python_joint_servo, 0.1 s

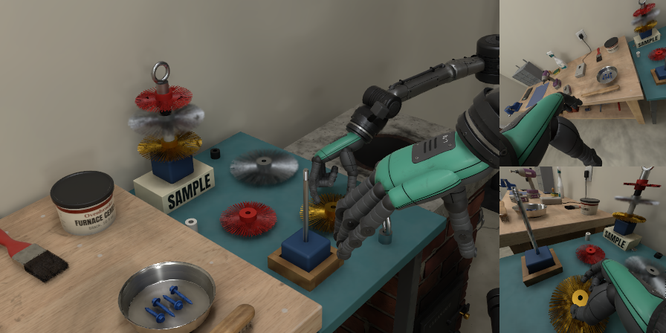R joints 97 79 -85 127 84 -40 49, 498 -144 52, -10 52 -85, 98 19 1, 30, tips 15 16 124, 15 78 125, 6 44 74, -10 40 66, -21 39 60. L joints 168 83 -87 103 100 -116 23, 361 403 385, 0 0 -100, -100 0 0, 96, tips 15 12 123, 21 -106 124, 4 -106 125, -13 -107 122, -28 -104 102. Torso joints 132. Base. Camera 380 930 793, 22 -82 -52, -97 -23 -5
right.servo_j([1.698, 1.374, -1.492, 2.210, 1.464, -0.696, 0.852])
right.gripper.move(0.030)
right.move_thumb(0.015, 0.016, 0.124)
right.move_index(0.015, 0.078, 0.125)
right.move_middle(0.006, 0.044, 0.074)
right.move_ring(-0.010, 0.040, 0.066)
right.move_little(-0.021, 0.039, 0.060)
left.servo_j([2.926, 1.442, -1.519, 1.804, 1.748, -2.017, 0.405])
left.gripper.move(0.096)
left.move_thumb(0.015, 0.012, 0.123)
left.move_index(0.021, -0.106, 0.124)
left.move_middle(0.004, -0.106, 0.125)
left.move_ring(-0.013, -0.107, 0.122)
left.move_little(-0.028, -0.104, 0.102)
torso.move(0.132)
base.move(0.000, 0.000, 0.000)

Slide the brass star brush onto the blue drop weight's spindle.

right.servo_j([1.687, 1.376, -1.498, 2.210, 1.454, -0.684, 0.851])
right.move_little(-0.021, 0.039, 0.059)
